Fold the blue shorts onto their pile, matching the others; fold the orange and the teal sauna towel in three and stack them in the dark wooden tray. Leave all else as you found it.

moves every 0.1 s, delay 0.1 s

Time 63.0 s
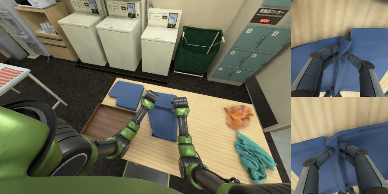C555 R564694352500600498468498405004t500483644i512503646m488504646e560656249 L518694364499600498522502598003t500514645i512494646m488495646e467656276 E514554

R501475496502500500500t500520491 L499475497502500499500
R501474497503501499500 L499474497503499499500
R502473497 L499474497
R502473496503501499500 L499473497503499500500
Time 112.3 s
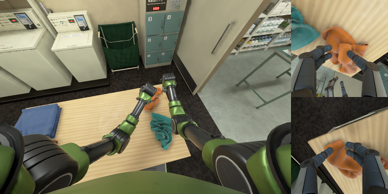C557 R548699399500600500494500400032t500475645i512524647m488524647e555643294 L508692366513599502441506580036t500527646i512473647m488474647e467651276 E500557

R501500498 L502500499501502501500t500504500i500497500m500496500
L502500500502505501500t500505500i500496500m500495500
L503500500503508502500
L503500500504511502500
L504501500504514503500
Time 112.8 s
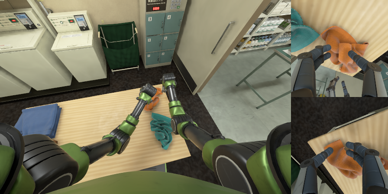C557 R548699399500600500494500400032t500475645i512524647m488524647e555643294 L508692366513599504445504583044t500531646i512470647m488470647e467651276 E500557

L504502501505516504500
L504503502506517504500
L504504502506517504500
L504505501506517504500
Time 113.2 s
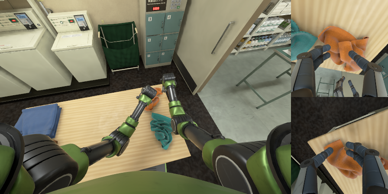C557 R548699399500600500494500400032t500475645i512524647m488524647e555643294 L509693367509599507461497592046t500532646i512470647m488469647e466652273 E500557

L504506501506517504500
L504506501506517504500
L504507502506517504500
L503508502506517504500
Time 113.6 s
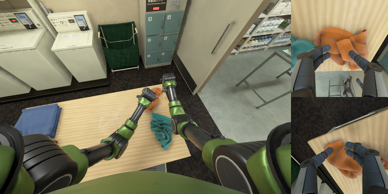C557 R548699399500600500494500400032t500475645i512524647m488524647e555643294 L510695368507599513481489598046t500532646i512470647m488469647e464653271 E500557

L503508502505518504500
L503508502505518504500
L502509502506517504500
L502510502505514504500
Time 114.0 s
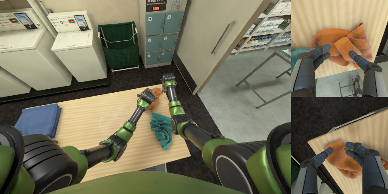C557 R548699399500600500494500400032t500475645i512524647m488524647e555643294 L511698369505598518503482598046t500532646i512470647m488469647e462654268 E500557

L502511503504511503500
L502513503502507502500
L502516503
L502517503501501500500
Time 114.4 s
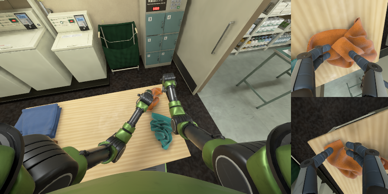C557 R548699399500600500494500400032t500475645i512524647m488524647e555643294 L511702371504598522518478596046t500532646i512470647m488469647e461655267 E500557

L502516503
L501514502
L501510502
L501506501
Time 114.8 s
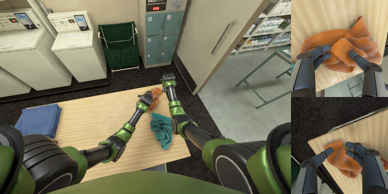C557 R548699399500600500494500400032t500475645i512524647m488524647e555643294 L512708372504597522519477595046t500532646i512470647m488469647e462654268 E500557

hold
Lm500500499
hold
hold
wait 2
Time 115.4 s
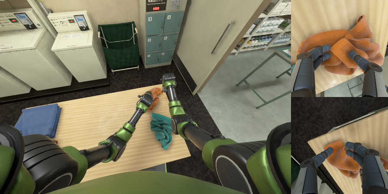C557 R548699399500600500494500400032t500475645i512524647m488524647e555643294 L512709372504597522519477595046t500532646i512470647m488469646e462654268 E500557

L501501498
hold
Lm500499501
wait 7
L501501499t500495500i500506500m500505500
L501503499
Lt500495500i500506500m500505500
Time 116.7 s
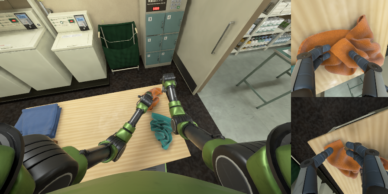C557 R548699399500600500494500400032t500475645i512524647m488524647e555643294 L512710372504597522519477595044t500531646i512470647m488469647e462654268 E500557

Lt500495500i500506500m500505500
Lt500495500i500506500m500505500
Lt500495500i500506500m500505500
Lt500495500i500506500m500505500
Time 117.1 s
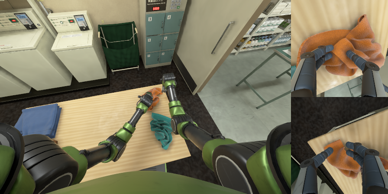C557 R548699399500600500494500400032t500475645i512524647m488524647e555643294 L512710372504597522519477595031t500525646i512478647m488475647e462654268 E500557

Lt500495500i500506500m500505500
Lt500495500i500506500m500505500
Lt500495500i500506500m500505500
Lt500495500i500506500m500505500
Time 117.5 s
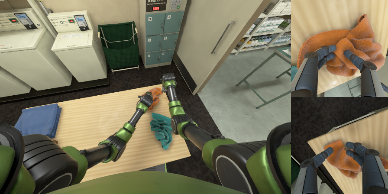C557 R548699399500600500494500400032t500475645i512524647m488524647e555643294 L512710372504597522519477595020t500519646i512485647m488480647e462654268 E500557

Lt500495500i500506500m500506500
Lt500495500i500507500m500506500
Lt500494500i500507500m500506500
Lt500494499i500507499m500506499
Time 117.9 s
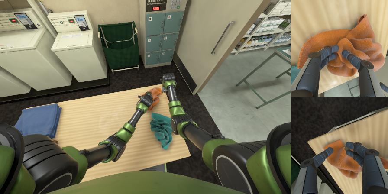C557 R548699399500600500494500400032t500475645i512524647m488524647e555643294 L512710372504597522519477595009t500514646i512491647m488486647e462654268 E500557

Lt500494499i500507499m500507499
Lt500494499m500507499
Lt500498499
Lm500507499
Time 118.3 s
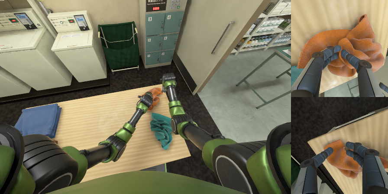C557 R548699399500600500494500400032t500475645i512524647m488524647e555643294 L512710372504597522519477595001t500511647i512496648m488490647e462654268 E500557

Lm500507499
Lm500507499
Lt500497499m500508499
Lt500489496i500509496m500508496
Lt500481491i500515492m500514492
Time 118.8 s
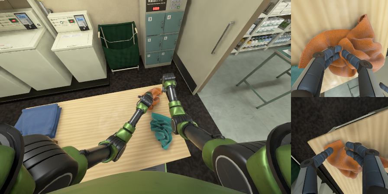C557 R548699399500600500494500400032t500475645i512524647m488524647e555643294 L512710372504597522519477595000t500513647i512497648m488494648e462654268 E500557

Lt500474486i500520489m500519489
Lt500476487
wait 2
L501497499
L501495499499499500500
L500491499498498500500
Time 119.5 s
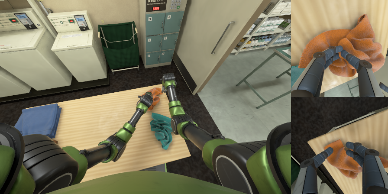C557 R548699399500600500494500400032t500475645i512524647m488524647e555643294 L512710372504597522519477595000t500510645i512500646m488495647e462654268 E500557

L500488498497498501500
L499485498497497501500
L497484497497496501500
L496484497497495500500
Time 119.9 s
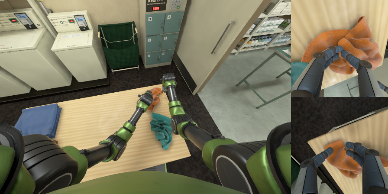C557 R548699399500600500494500400032t500475645i512524647m488524647e555643294 L511707372503598520517480596000t500510645i512500646m488495647e462654269 E500557

L495484496496494500500
L493485495496494500500
L491485494496493501500
L489487493496493501500
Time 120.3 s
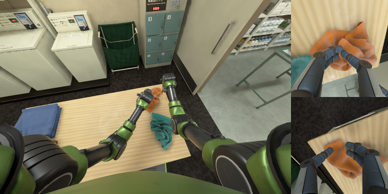C557 R548699399500600500494500400032t500475645i512524647m488524647e555643294 L509701371502599516511484598000t500510645i512500646m488495647e463654270 E500557

L488488493496493501500
L488490493497493500500
L489491493497494500500
L491493494498495500500
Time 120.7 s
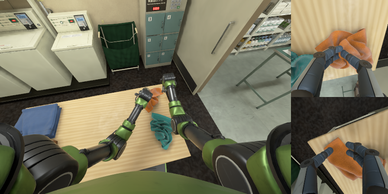C557 R548699399500600500494500400032t500475645i512524647m488524647e555643294 L505697369500599511503489599000t500510645i512500646m488495647e462654270 E500557

L493495495498497501500
L496498496499498501500
hold
hold
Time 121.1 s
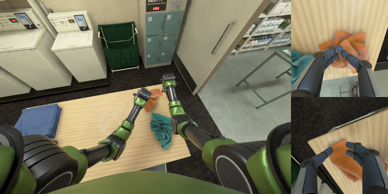C557 R548699399500600500494500400032t500475645i512524647m488524647e555643294 L502695367500600509498491600000t500510645i512500646m488495647e461654269 E500557

hold
R500501498t500495500i500504500m500504500
R498502496t500490500i500510500m500510500
R495505494501500500500
R494507492
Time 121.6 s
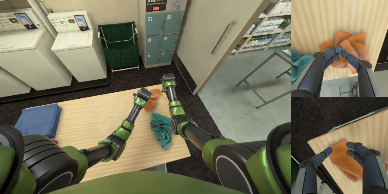C557 R548699399500600500494500400039t500471645i512527647m488527647e554643294 L502695367499600509498491600000t500510645i512500646m488495647e461654269 E500557

R493509492502499500500
R493511492
R493513492502499500500t500499500
R494514493
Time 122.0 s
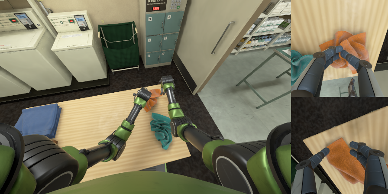C557 R545702397500600502494502400051t500466645i512534647m488534647e554645291 L502695367499600509498491600000t500510645i512500646m488495647e461654269 E500557

R496514495
R499515497501499500500
R500516498
R501516499
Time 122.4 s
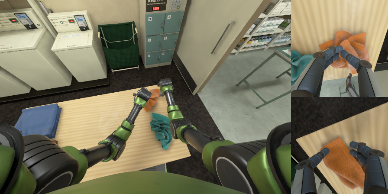C557 R543707395500600503495503400052t500465645i512534647m488534647e553646289 L502695367499600509498491600000t500510645i512500646m488495647e462654269 E500557

R501514499
R501513499
R501510499
R501507499
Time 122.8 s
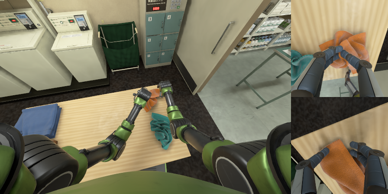C557 R543713395500600503496503400052t500465645i512534647m488534647e553646290 L502695367499600509498491600000t500510645i512500646m488495647e461654269 E500557

hold
hold
hold
R501501499499500500500t500505500i500495500m500495500
R501501499497500500500
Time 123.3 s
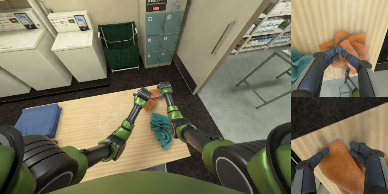C557 R543715395500600503496503400052t500465645i512534647m488534647e553646290 L502695367499600509498491600000t500510645i512500646m488495647e462654269 E500557

hold
Rt500505500i500495500m500495500
Rt500505500i500495500m500495500
Rt500505500i500495500m500495500 L501499499
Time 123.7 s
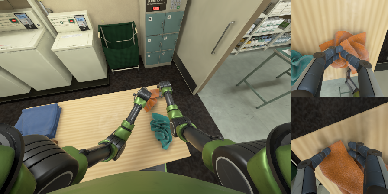C557 R543715396500600501496501400043t500469645i512529647m488529647e553645292 L502695367499600509498491600000t500510645i512500646m488495647e462654269 E500557

Rt500505500i500495500m500495500
R501502498t500505500i500495500m500495500
Rt500505500i500495500m500495500
Rt500505500i500495500m500495500
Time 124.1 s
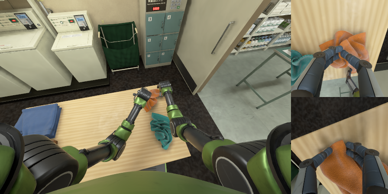C557 R543715396500600501496501400032t500474645i512523647m488523647e553645292 L502695367499600509498491600000t500510645i512500646m488495647e462654269 E500557

Rt500505500i500495500m500495500
Rt500505500i500495500m500495500
Rt500504500i500495500m500495500
Rt500504500i500495500m500495500
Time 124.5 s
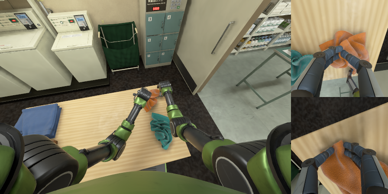C557 R543715396500600501496501400021t500479645i512517647m488518647e553645292 L502695367499600509498491600000t500510645i512500646m488495647e462654269 E500557

Rt500504500i500495500m500495500
Rt500504500i500495500m500495500
Rt500504500i500495500m500494500
Rt500504501i500495500m500494500
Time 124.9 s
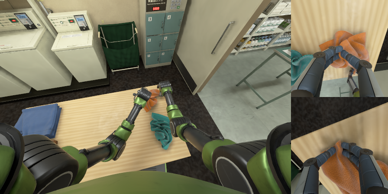C557 R543715396500600501496501400012t500483645i512512647m488513647e553645292 L502695367499600509498491600000t500510645i512500646m488495647e462654269 E500557

Rt500504501i500494500m500494500
Rt500505500i500494499m500494499
Rt500501499i500494499m500493499
Rt500501499i500494499m500493499
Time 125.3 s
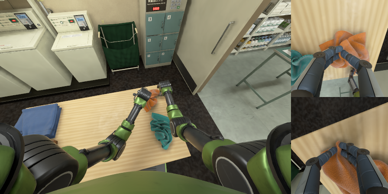C557 R543714396500600501496501400005t500486646i512507647m488508648e553645292 L502695367499600509498491600000t500510645i512500646m488495647e462654269 E500557

Rm500493499
Rt500506498i500496498m500495497
Rt500515494i500491495m500489494
Rt500522490i500485492m500483491
Rt500523489i500483491m500482491
R502501498
R502497497 L499497500500499500500
R501492496 L498495501
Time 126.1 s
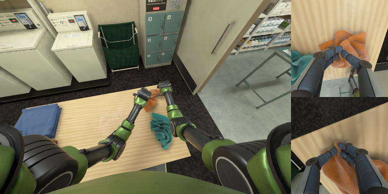C557 R543715396500600501496501400000t500487645i512504646m488505647e553645292 L502695367499600509498491600000t500510645i512500646m488495647e462654269 E500557

R501485496501500501500 L496491503500497500500
R501477496 L495488503499496500500
R501471495502501501500 L494484504499495500500
R500466494m500483491 L493481505499495500500
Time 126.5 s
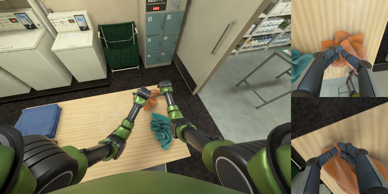C557 R543710395500600501496501400000t500488645i512504646m488505647e553646289 L500693368499600508495492600000t500510645i512500646m488495647e462654270 E500557

R500464493502500500500 L493479504500495500500
R500463493502500500500 L493478503500496501500
R500464492502500501500 L494478501501496501500
R500464492503500501500 L494476501502497501500
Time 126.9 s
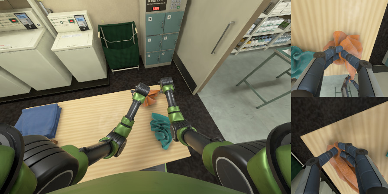C557 R543698393499600504495504400000t500488645i512504646m488504647e553648286 L498686370499600508489492599000t500510645i512500646m488495647e462653273 E500557

R501463492503500501500 L495476501503497500500
R501463492503500501500 L495475500503497500500
R500463492503500501500 L495475500502497500500
R500464491503500501500 L495474500502497501500
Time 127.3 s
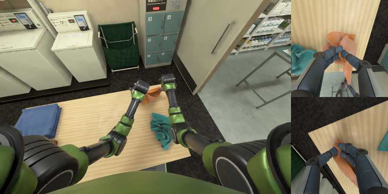C557 R543685391498600508495508400000t500488645i512504646m488504646e554649284 L495678371498599510485489598000t500510645i512500646m488495647e463652274 E500557

R500464491503500501500 L495474500502497501500
R500464491503500501500 L495473499502497501500
R499463491503500500500 L495472499502497500500
R499463491503500500500 L495472499503497500500
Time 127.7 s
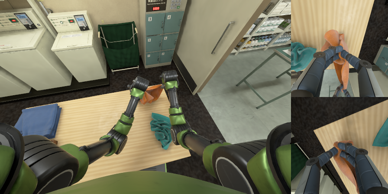C557 R542672388497599512495511401000t500488645i512504646m488504646e554649283 L493668371497599513482487598000t500510645i512500646m488495647e464652276 E500557

R499463491503500501500 L495471498503497500500
R499464491503500501500 L494471497503497501500
R499464491503500501500 L494470497503497501500
R498465490504499501500 L494470497504498501500
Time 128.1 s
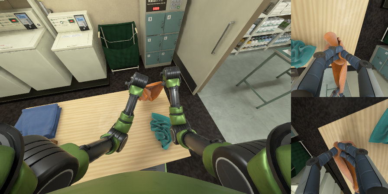C557 R542659385497599516495515401000t500488645i512504646m488504646e553649283 L491658371497599516479484596000t500510645i512500646m488495647e465651278 E500557

R498465490505499501500 L494469496505498501500
R497465490506499501500 L494469495506498501500
R497464490506499501500 L494468494506498501500
R496464489506499501500 L493467493506499501500
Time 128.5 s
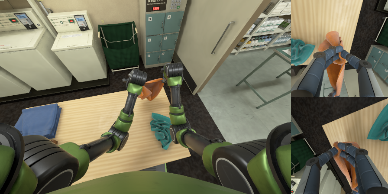C557 R540647382496598521496521402000t500488645i512504646m488504646e553648284 L489648371496598522476478595000t500510645i512500646m488495647e465650280 E500557

R495464489506499501500 L493466492506499501500
R495465489506500502500 L493465491506499501500
R494465489507500502500 L493464490506498502500
R494465489507499501500 L493464490506498502500
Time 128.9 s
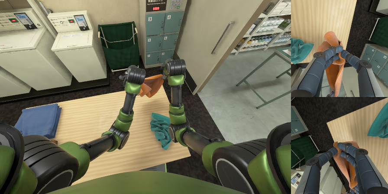C557 R538634379494596528496528404000t500488645i512503646m488504646e551648286 L486636369495596529475471592000t500510645i512500646m488495647e467649281 E500557

R493465489506499501500 L493464489506499502500
R493466489506499501500 L493463489506499501500
R493468489506499501500 L493466489506499501500
R494473490505499501500 L494470490505498501500
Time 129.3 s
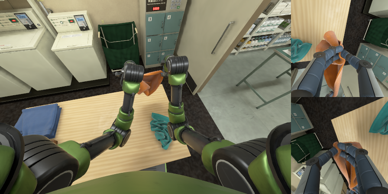C557 R535622376493593536497536407000t500488645i512503646m488504646e549646289 L483623366493593536475464590000t500510645i512500646m488495647e469647284 E500557

R496478492504500501500 L495476491504499501500
R498484494503500501500 L497481494503499501500
R499491496 L499489496
hold
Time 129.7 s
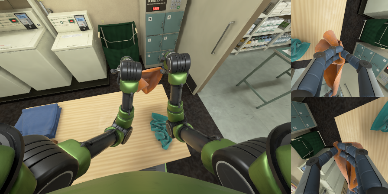C557 R533614374492591541497541409000t500488645i512503646m488504646e547644291 L481614363492591541474459587000t500510645i512500646m488495647e471645287 E500557

hold
hold
hold
hold
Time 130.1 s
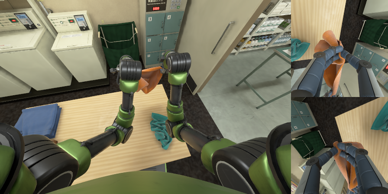C557 R532613373492591541497541409000t500488645i512503646m488504646e547644291 L480613363491591541474458587000t500510645i512500646m488495647e471645287 E500557

R502497499 L501497498
R502491499e500491502 L501491498e497492501
R502484499e500483502 L501484499e497485500
R502476498e499476502 L501477499e497477501
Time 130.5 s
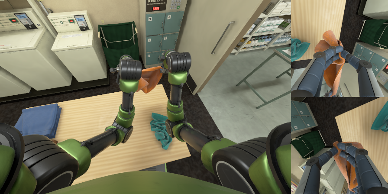C557 R533612373492591541497541409000t500488645i512503646m488504646e547644292 L480612363491591541474458587000t500510645i512500646m488495647e472645288 E500557

R502471498e499472505 L501471498e498474504
R501468498e498470506 L501468498e499472506
R501471499e499471504 L501470498e499472504
R501473499e499473502 L501473499e497474502
